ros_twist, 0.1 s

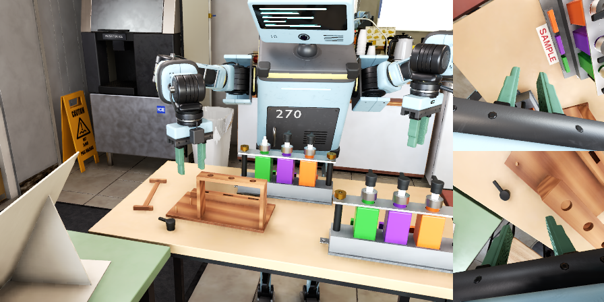R 619 -328 180, 0 0 -100, -66 75 0, 50. L 560 250 252, 0 0 -100, 68 -73 0, 27. Base. Camera 1577 -140 576, -94 -9 -34, -10 100 0

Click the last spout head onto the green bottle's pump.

right_twist: {linear: {x: 0.040, y: -0.137, z: -0.170}, angular: {x: 0.03, y: 0.02, z: 0.63}}
right_gripper: {position: 0.050}
left_twist: {linear: {x: 0.000, y: 0.000, z: 0.000}, angular: {x: 0.00, y: 0.00, z: 0.00}}
left_gripper: {position: 0.027}
cmd_vel: {linear: {x: 0.000, y: 0.000}, angular: {z: 0.00}}
